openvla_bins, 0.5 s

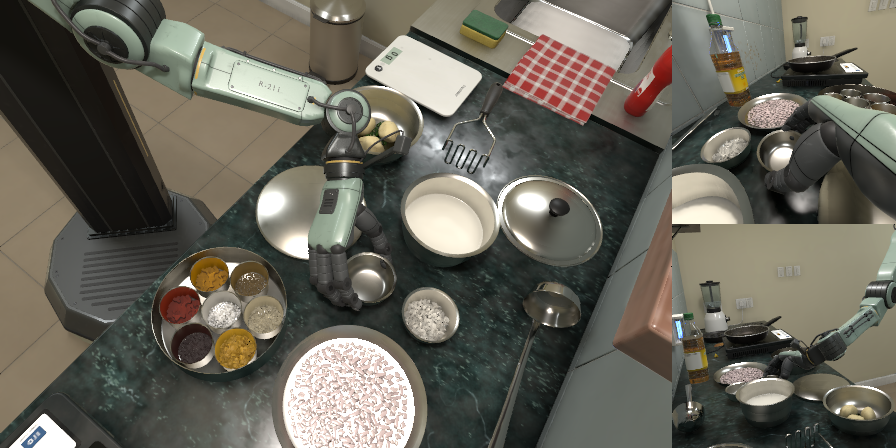R 53 88 740, 43 80 42, -60 60 -53, 75, tips 20 10 149, 27 106 150, 5 102 150, -16 99 145. Camera 1610, 7 -51 -86

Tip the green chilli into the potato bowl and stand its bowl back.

128 128 128 128 128 128 171 128 113 129 129 137 128 127 134 128 128 128 128
